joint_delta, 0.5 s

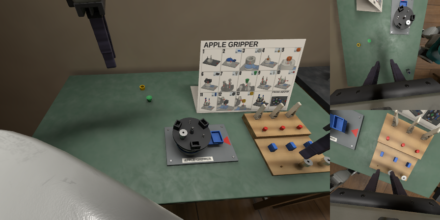R joints 99 49 -103 92 -84 84 -1, 501 -273 109, 0 1 -100, 69 -72 -1, 39. L joints 122 63 -93 103 -69 111 -5, 399 329 307, 0 0 -100, -75 -66 0, 39. Torso joints 395. Base. Camera 140 35 511, 59 29 -76, 44 -90 0

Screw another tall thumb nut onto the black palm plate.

R478512471460484461359500 L501499500499500501500500 B500500500
